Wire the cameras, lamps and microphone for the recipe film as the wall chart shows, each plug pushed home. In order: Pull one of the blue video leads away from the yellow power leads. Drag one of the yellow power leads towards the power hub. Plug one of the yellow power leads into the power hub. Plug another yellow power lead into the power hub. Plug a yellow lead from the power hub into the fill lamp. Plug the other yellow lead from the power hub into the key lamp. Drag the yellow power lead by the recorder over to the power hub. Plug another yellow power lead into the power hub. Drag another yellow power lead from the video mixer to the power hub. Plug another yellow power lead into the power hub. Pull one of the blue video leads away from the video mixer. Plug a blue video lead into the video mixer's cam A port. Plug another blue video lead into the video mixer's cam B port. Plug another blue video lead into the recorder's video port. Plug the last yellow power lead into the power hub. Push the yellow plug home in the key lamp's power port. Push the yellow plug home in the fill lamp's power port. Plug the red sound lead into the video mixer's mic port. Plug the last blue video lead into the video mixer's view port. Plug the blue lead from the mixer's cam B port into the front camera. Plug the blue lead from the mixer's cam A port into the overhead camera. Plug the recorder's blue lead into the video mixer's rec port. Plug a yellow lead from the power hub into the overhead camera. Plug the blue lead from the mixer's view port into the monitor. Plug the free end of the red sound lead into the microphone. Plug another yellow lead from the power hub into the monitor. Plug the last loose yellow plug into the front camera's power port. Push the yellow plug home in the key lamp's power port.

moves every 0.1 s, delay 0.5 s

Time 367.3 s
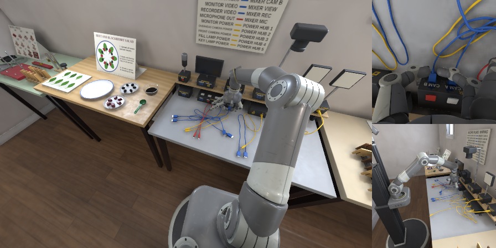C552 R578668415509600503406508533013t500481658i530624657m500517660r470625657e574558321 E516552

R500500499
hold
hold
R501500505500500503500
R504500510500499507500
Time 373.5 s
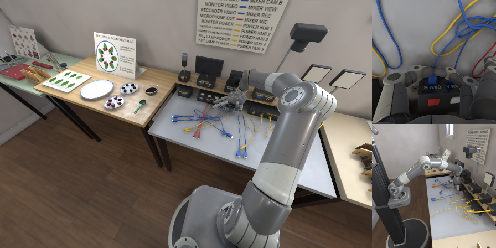C552 R579673418485599505406484530000t500487658i530618662m500509660r470617663e587568324 E516552

Ri500501499
Rr500505496
R500500500
R501500502
R502500504r500504496
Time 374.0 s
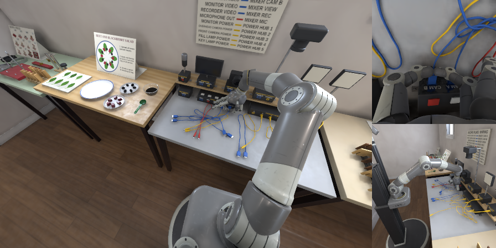C552 R579673418485599504406484530000t500487658i530616665m500509660r470615665e587568324 E516552

R503500506
R502500505
R501500502
R500500500t500502499i500501499m500496498r500503498
Rt500499500i500504497m500501499
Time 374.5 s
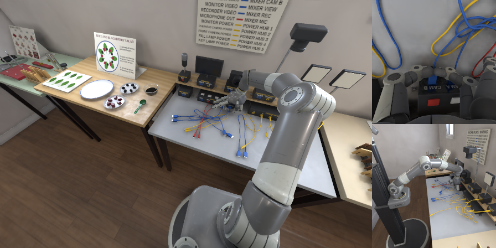C552 R579673419485599504406484530000t500487658i530617663m500509660r470617664e587568324 E516552

Rt500496500i500507494m500506500r500505496
Rt500494500i500507494m500508500r500505496
Rr500505496
Rt500495500r500505496
Rm500501500r500505495
